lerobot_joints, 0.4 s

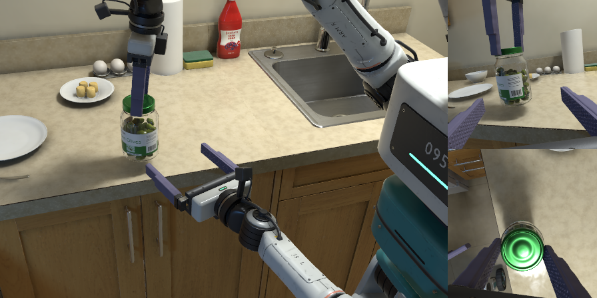R joints 138 3 133 78 33 65 148, 489 -499 169, 11 -4 -99, -34 -94 0, 70. L joints 50 -13 -83 67 -53 -7 -79, 432 -387 78, 31 -95 0, -95 -31 -1, 128. Torso joints 378. Camera 663 462 722, -30 -76 -57, -94 33 5
{"right_j1.pos": 137.6, "right_j2.pos": 3.1, "right_j3.pos": 132.8, "right_j4.pos": 78.1, "right_j5.pos": 33.3, "right_j6.pos": 65.3, "right_j7.pos": 148.4, "right_grip.pos": 55, "left_j1.pos": 49.8, "left_j2.pos": -13.5, "left_j3.pos": -83.0, "left_j4.pos": 67.1, "left_j5.pos": -53.5, "left_j6.pos": -6.6, "left_j7.pos": -79.2, "left_grip.pos": 100, "t1.pos": 377.9}

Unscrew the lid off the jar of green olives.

{"right_j1.pos": 146.3, "right_j2.pos": -9.3, "right_j3.pos": 135.7, "right_j4.pos": 97.7, "right_j5.pos": 35.7, "right_j6.pos": 60.5, "right_j7.pos": 147.8, "right_grip.pos": 47, "left_j1.pos": 49.8, "left_j2.pos": -13.4, "left_j3.pos": -83.1, "left_j4.pos": 67.3, "left_j5.pos": -53.4, "left_j6.pos": -6.7, "left_j7.pos": -79.2, "left_grip.pos": 100, "t1.pos": 378.4}
